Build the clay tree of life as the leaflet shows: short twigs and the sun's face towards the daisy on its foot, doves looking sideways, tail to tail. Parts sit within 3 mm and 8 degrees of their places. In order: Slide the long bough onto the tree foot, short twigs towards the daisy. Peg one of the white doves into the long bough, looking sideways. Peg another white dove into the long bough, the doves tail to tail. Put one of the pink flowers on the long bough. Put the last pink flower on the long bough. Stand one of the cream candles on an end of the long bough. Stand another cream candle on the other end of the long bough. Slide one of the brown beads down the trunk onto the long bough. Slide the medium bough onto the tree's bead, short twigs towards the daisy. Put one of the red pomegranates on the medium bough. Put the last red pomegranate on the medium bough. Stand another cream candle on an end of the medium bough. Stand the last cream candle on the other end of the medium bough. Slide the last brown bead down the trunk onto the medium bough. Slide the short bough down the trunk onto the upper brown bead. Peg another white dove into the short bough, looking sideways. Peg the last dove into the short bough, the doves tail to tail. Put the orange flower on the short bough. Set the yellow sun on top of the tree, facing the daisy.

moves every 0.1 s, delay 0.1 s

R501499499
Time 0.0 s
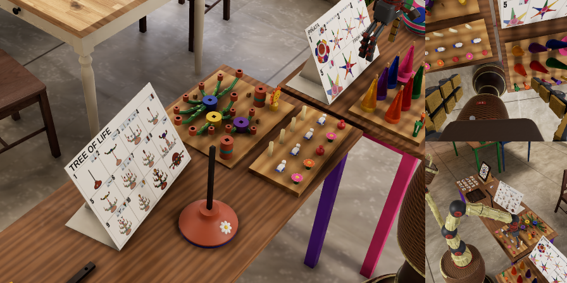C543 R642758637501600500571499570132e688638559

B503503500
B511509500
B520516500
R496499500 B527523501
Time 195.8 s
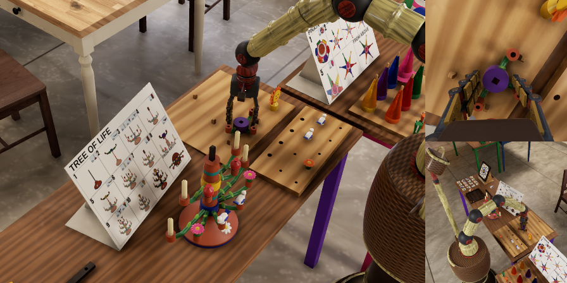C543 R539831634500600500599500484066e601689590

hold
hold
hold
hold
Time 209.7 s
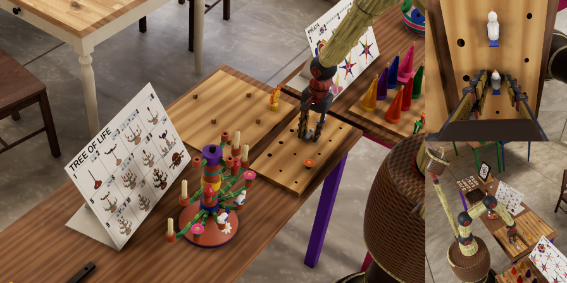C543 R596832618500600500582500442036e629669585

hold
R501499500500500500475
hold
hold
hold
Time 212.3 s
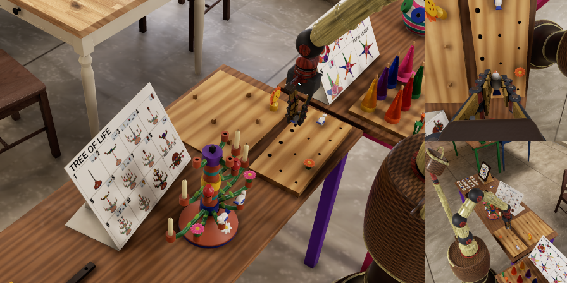C543 R577797600501600501581500441019e637651562

R469468469
R469468469
R469469469
R469469469
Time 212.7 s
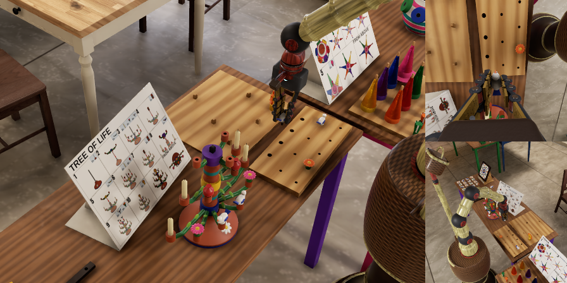C543 R563784587500600501581500441019e637647555

R469468469499501500500
R470468469
R470468469
R470469469
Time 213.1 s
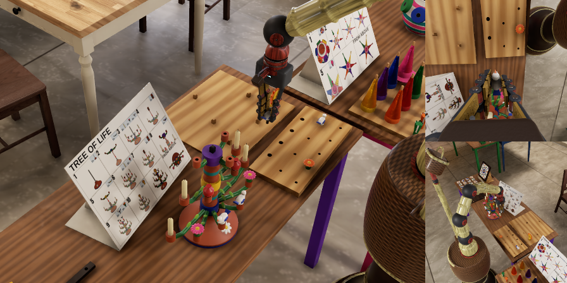C543 R549770573501600501580500440019e635646549

R470469469
R470468469
R470468469
R470468469
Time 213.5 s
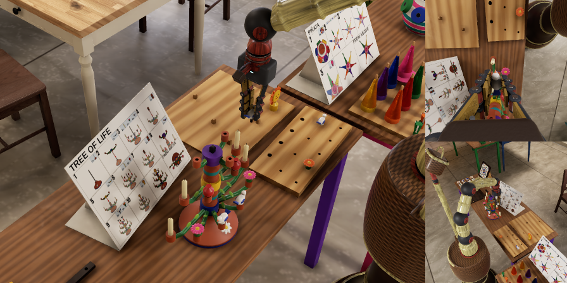C543 R536757559501600501580500440019e631646545

R471470470
R475474474499501500500
R480481479
R487497486
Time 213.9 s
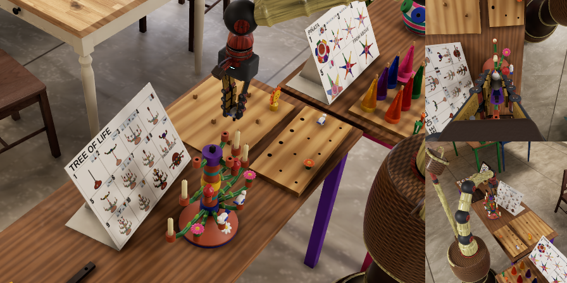C543 R523745547501600501580500440019e623648541

R494512493
R499518498500500501500
R502515500
R503508500
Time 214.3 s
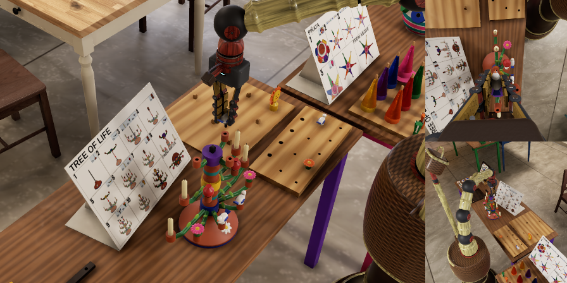C543 R518748543501600500580499440019e619650540

hold
hold
hold
R501498500
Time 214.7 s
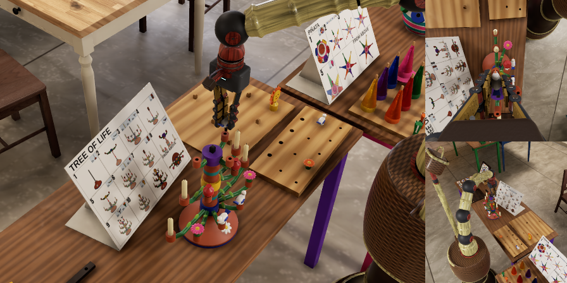C543 R518751543501600501580500440019e619650540

R501499500
R501501500
R501502500
R501503500
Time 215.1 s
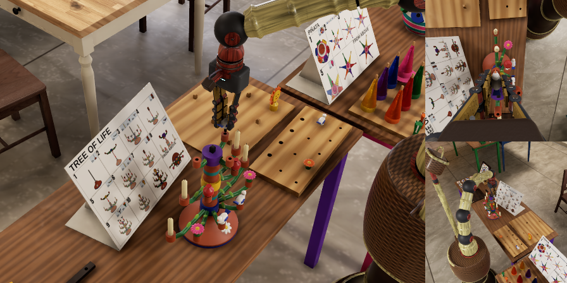C543 R518751543501600501580500440019e619650540

R501503500
R502504500
R502503500
R502503500
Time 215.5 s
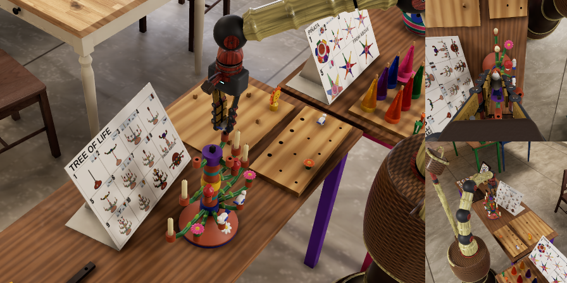C543 R518754543501600501580500440019e618651540

R502503500
R502504500
R502503500
R502503500
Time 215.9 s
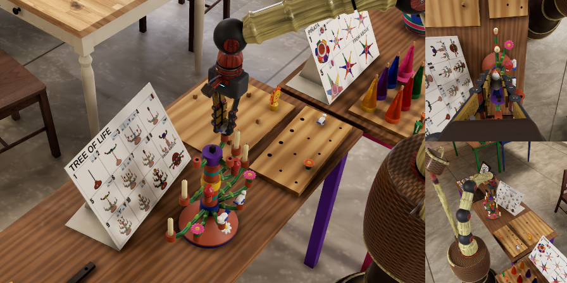C543 R518756543501600501580500440019e617652540

R502502500
R502501500
hold
hold
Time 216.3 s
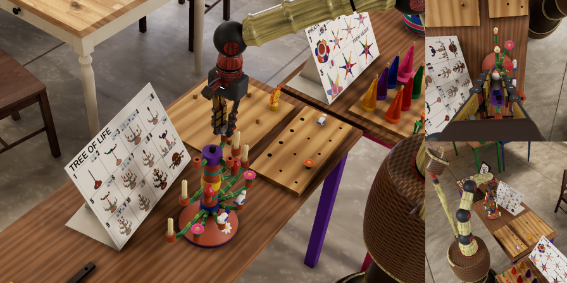C543 R518757543501600501580500440019e617652540

R502499500500500500513
hold
hold
hold
hold
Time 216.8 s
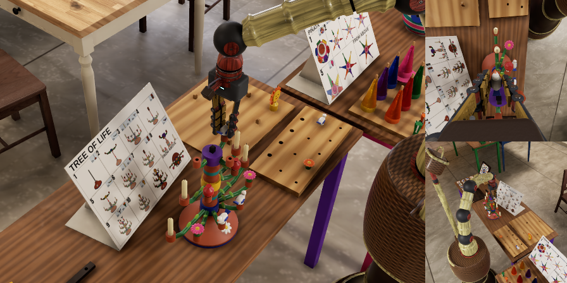C543 R518758543501600501580500440029e617652540

hold
R501496500
R501490500
R502482500
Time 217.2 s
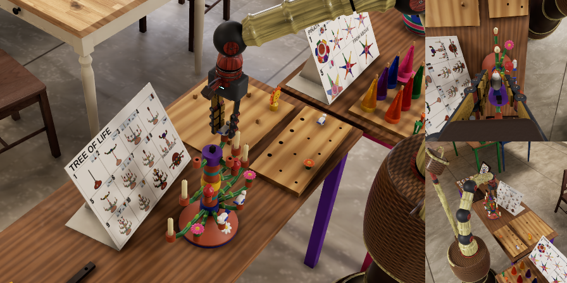C543 R518757543501600501580500440032e617652540

R502470500
R502461500
R506467505
R512482511500499500504
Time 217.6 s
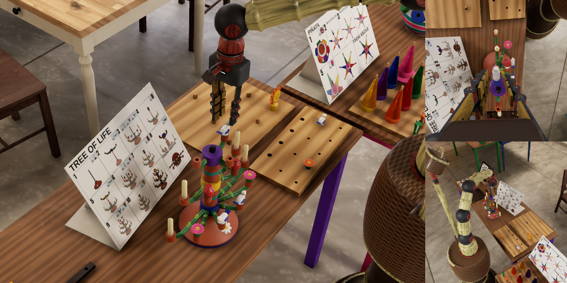C543 R518744543500600501580500440032e620649540

R520500520
R527514527
R533522532
R535523534
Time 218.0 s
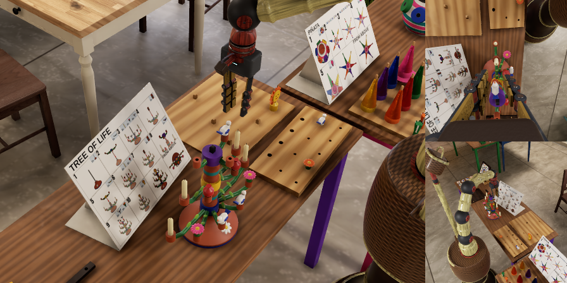C543 R527747553500600500580500440034e626646543

R535523534
R535523534
R535524534
R535524534
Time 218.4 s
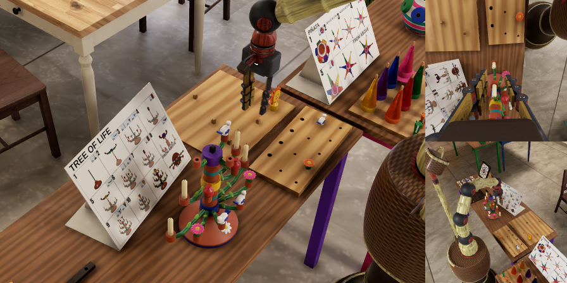C543 R542758568500600500580500441036e634644547

R534523534
R535524534
R535524534501499500500
R535524534
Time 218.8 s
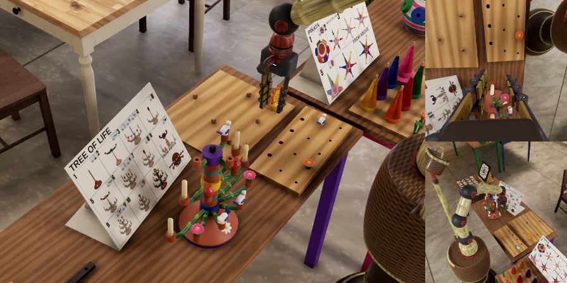C543 R556769583500600499581499441036e639644551

R534523534
R535524535
R535524535
R535524534
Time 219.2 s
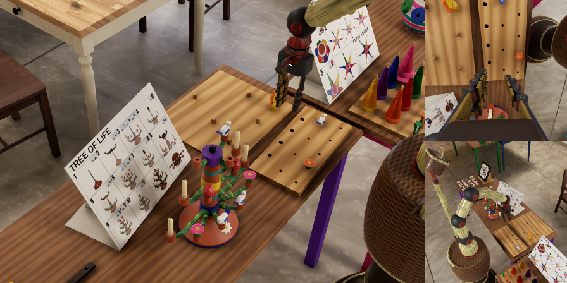C543 R571780598500600499581499441036e642646557

R534523534
R535524534
R535524535
R535525535501499500500
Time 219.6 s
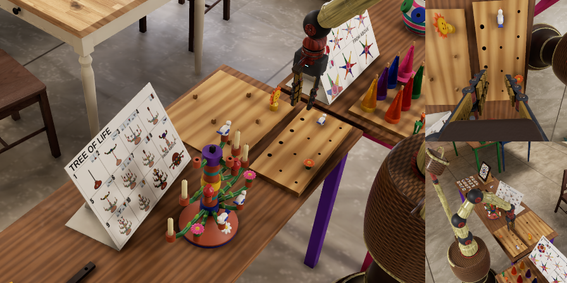C543 R585792613500600499581499441036e643648564

R534524535
R534524534
R534524534
R533524533
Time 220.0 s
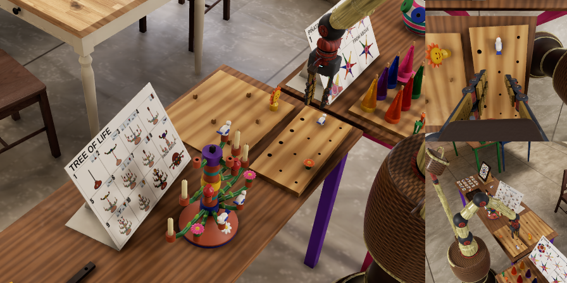C543 R600803628500600499582499442036e643653575

R525527525
R516530516
R507526507
R502518501
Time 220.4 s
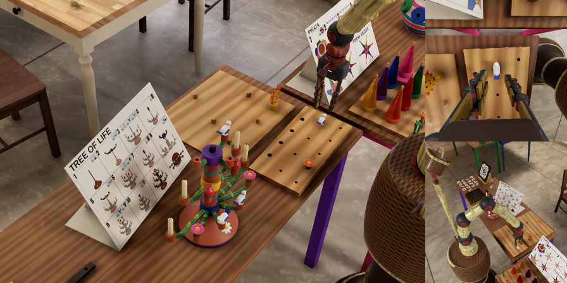C543 R609816638500600499582499442036e643660587

R500508499
hold
hold
hold
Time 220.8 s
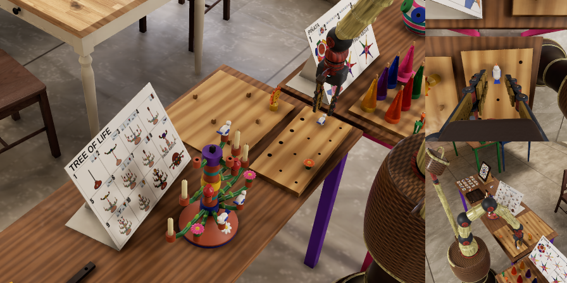C543 R609819638500600499582500442036e641663590

R501503499
R501509499
R501516499
R501519499501499500500
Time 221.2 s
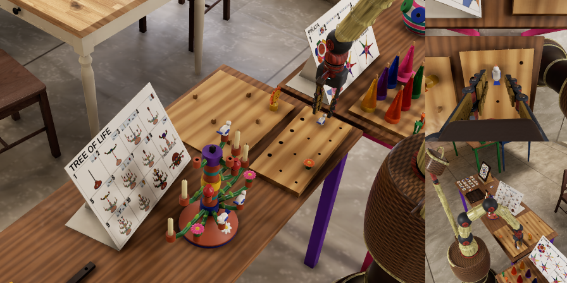C543 R609822638500600500582500442036e640664591

R501519499
R501515499
R501510499
R502507499
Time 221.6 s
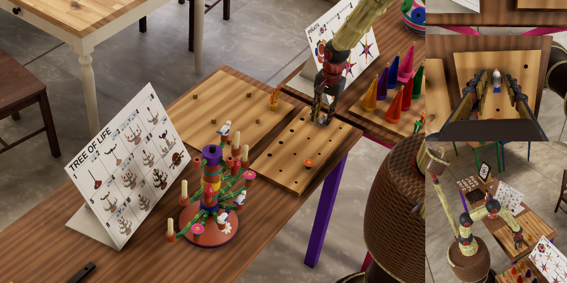C543 R609830638500600500582500443036e638669595

R501503499
hold
hold
R501499500500500500475
hold
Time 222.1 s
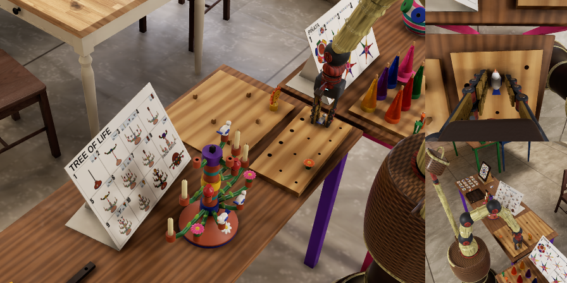C543 R609832638500600500582500443036e637671596

hold
hold
hold
hold
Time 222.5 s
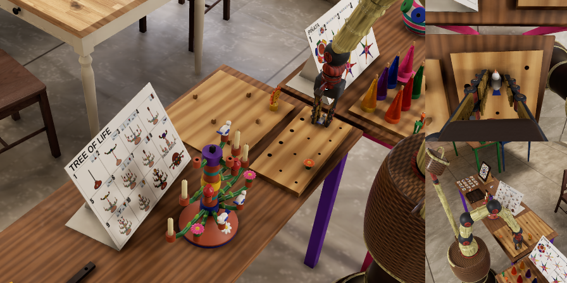C543 R610832638500600500582500443028e637671596

hold
hold
hold
hold
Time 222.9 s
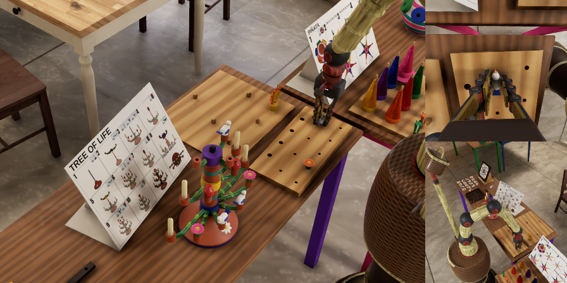C543 R610832638500600500582500443019e637671596

hold
hold
R501491499
R500483499
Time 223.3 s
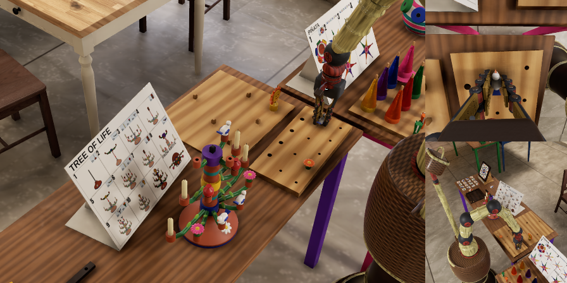C543 R610832638500600500582500443019e637671596

R500474499
R500469498
R496465493500496500500
R491466484499490500500
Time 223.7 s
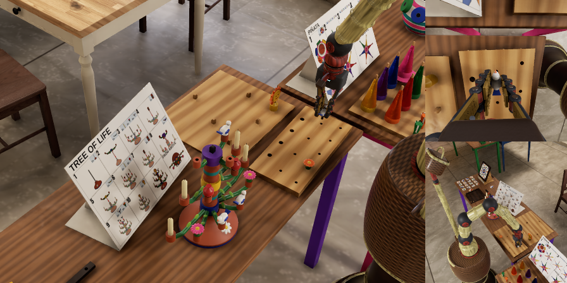C543 R609821637500600501583500444019e640665591

R483470472499482499500
R476474463500476499500
R473477458500474500500
R474477457499473500500
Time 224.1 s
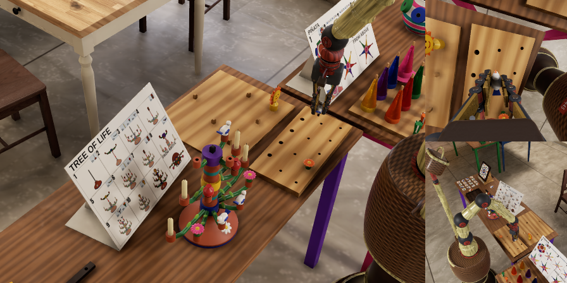C543 R601808624501600502595500470019e641656578

R474477457498473500500
R474477458498473501500
R474477458498472501500
R474477459498472500500
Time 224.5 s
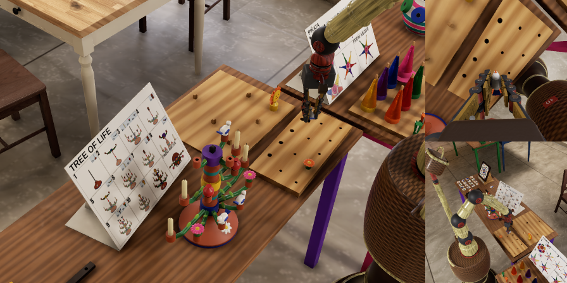C543 R589799606501600501599499510019e642650565

R474476458499473500500
R474477458499473500500
R475477458498473500500
R474477458498473500500
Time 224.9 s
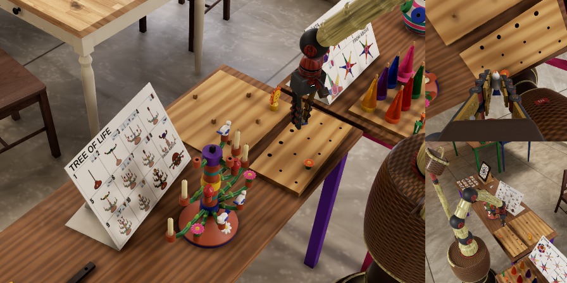C543 R578789587501600502587498549019e643646555

R474476458498472501500
R474476458498472501500
R474476458499473500500
R474477458499473500500
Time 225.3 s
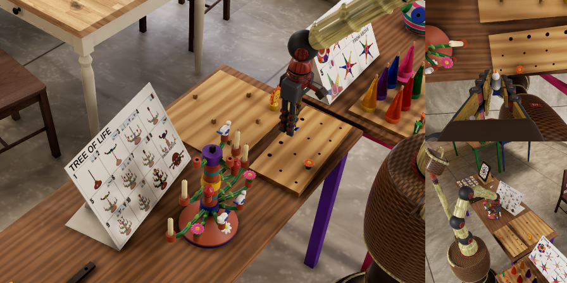C543 R566779569501600501560499580019e644644548

R472477459499472500500
R471477460498472500500
R469476462498473501500
R467477464499473501500
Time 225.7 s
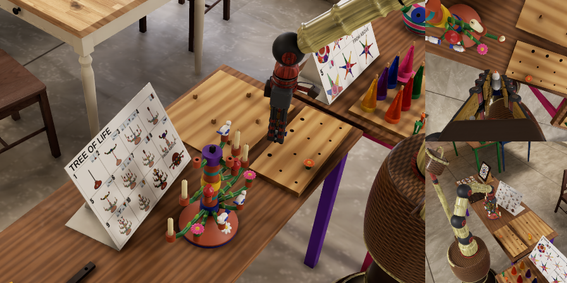C543 R553770551501600501522499597019e641643543

R465476466499472500500
R463477468499472500500
R460477471499473501500
R459477474499474501500
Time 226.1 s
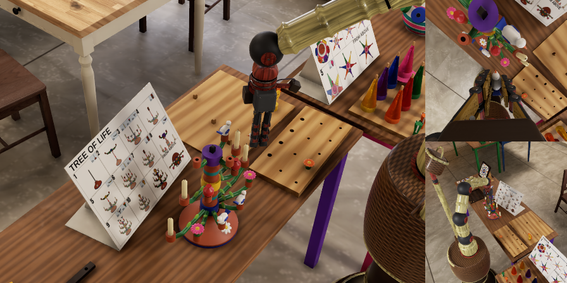C543 R537760537501600501481499598019e633645538

R458477476499474501500
R457478477499474501500
R457478479500474501500
R458478480500475501500
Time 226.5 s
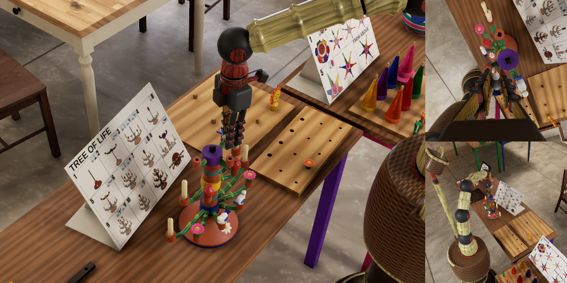C543 R518750526502600500444501583019e619650534

R462481481500478501500
R468486484499481501500
R480500490499487501500
R490514496500493502500
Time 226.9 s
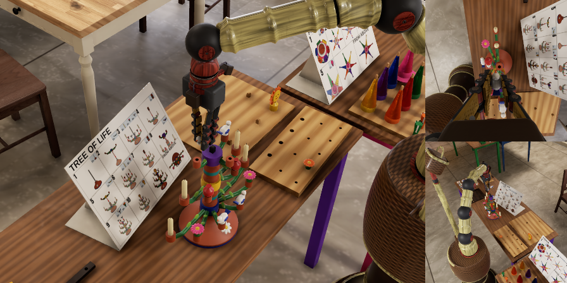C543 R501744518502600501421501561019e606658530

R498519499
R502516500
R502508500
hold
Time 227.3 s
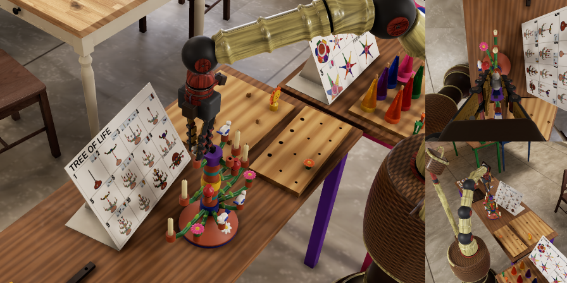C543 R500752518500600501419500558019e603661530

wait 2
R502498501
R502499502
R502501503499499499500
R501502502
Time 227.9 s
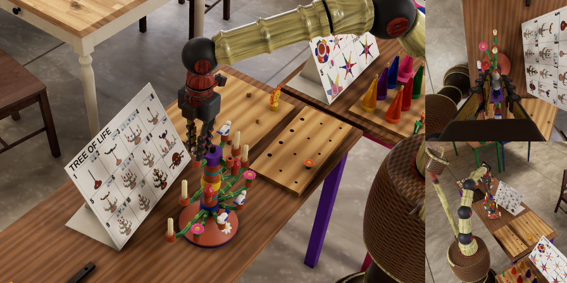C543 R500752518500600501419500558019e603661530

R501503501500500500500
R502502500
R503502500
R502503500
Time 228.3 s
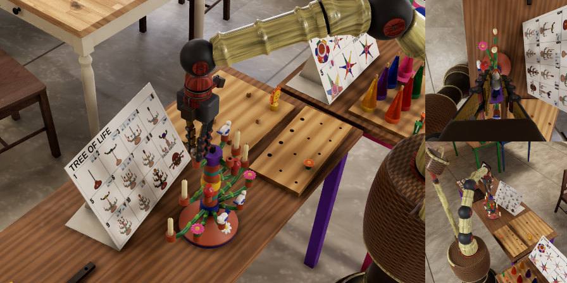C543 R500754519501600500418501558019e602662530

R502504500
R502504500
R502502500
R502501500
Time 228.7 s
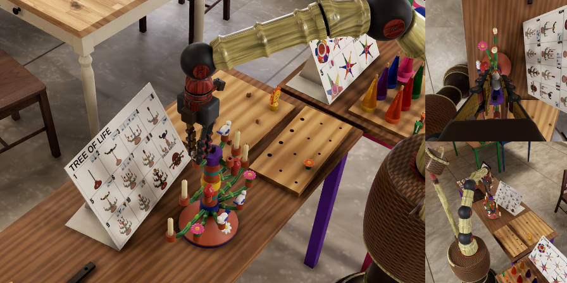C543 R500757519501600500418501558019e601662530

R502500500
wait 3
R502499500500500500513
hold
hold
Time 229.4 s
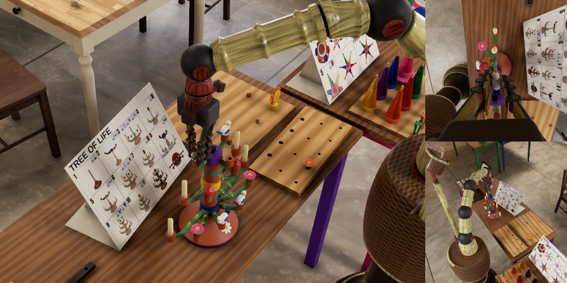C543 R500758519501600500418501558019e601663530

hold
hold
hold
hold
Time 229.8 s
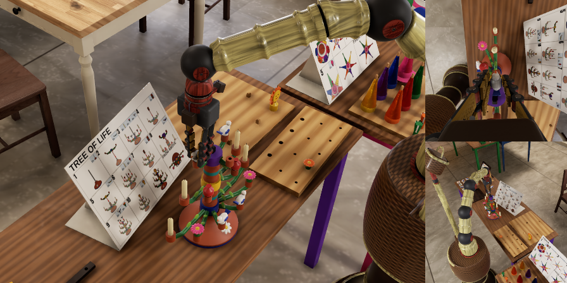C543 R500758519501600500418501558030e601663530

hold
R502496500
R502490500
R501482500
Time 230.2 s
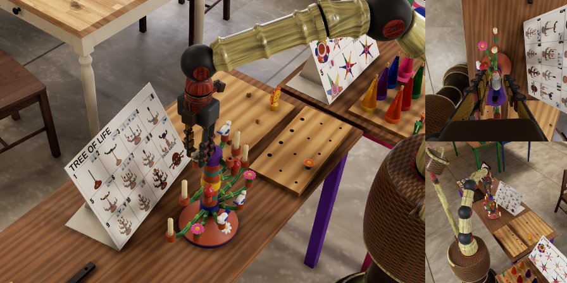C543 R500757519501600500418501558032e601663530

R501469500
R503462500
R509467500500501500500
R517482501500502500518
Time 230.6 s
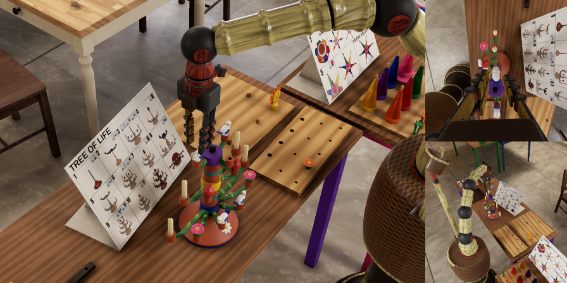C543 R500744519501600500419500558032e603660530

R529500502500503500500
R539514503500504500500
R546521504500505500500
R548523505500505500500
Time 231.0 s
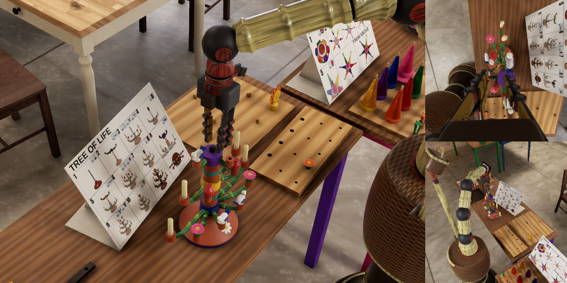C543 R513747520500600500422500562034e613653531

R548524507500506499500
R546526510500506499500
R544526515500506499500
R543527520500506499500
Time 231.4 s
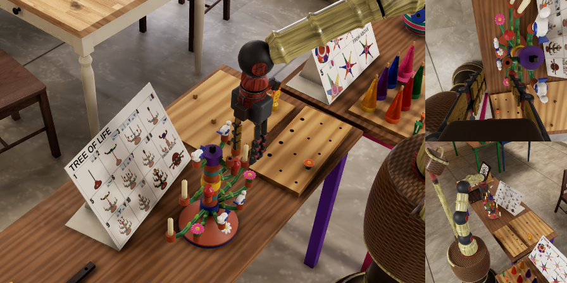C543 R533759524500600500427500569050e627647533

R540527525500506499500
R537527529500506500500
R534526532500506500500
R533526533501506499500
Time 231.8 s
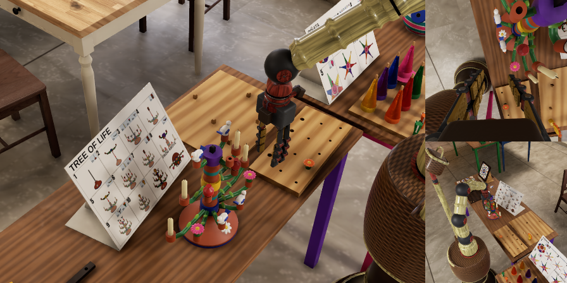C543 R550772535500600499434501575050e637645537

R532527534501506499500
R531527535501506500500
R531526535501506500500
R532526535501506500500
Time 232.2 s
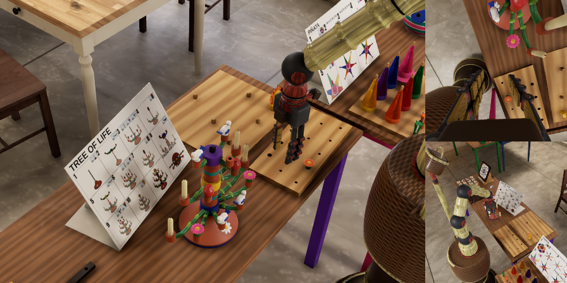C543 R563784550501600499441501581050e640645542

R532527535501506500500
R531527535501506500500
R531526535501506500500
R531527535501506500500
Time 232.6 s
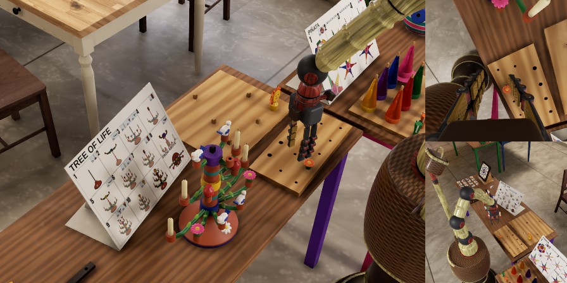C543 R576797566501600499449501586050e641647548

R531527535501506500500
R530527533501505500500
R524530526501504499500
R516531517501503499500
